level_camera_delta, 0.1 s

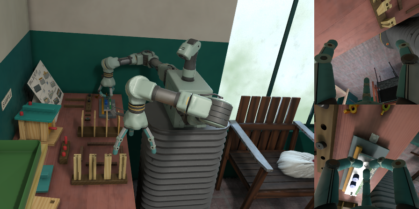R -242 892 1857, 0 100 0, 100 0 2, 17, tips 0 -18 132, 14 8 133, -14 7 133. L -23 657 974, 0 100 0, -18 0 98, 142, tips 0 82 147, 71 -41 147, -71 -41 147. Base. Camera 946, 5 44 90, 99 -10 0

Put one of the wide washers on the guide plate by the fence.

R500505500500500500485t500503498i495497497m506497496 L500500500500500500500 B500500500
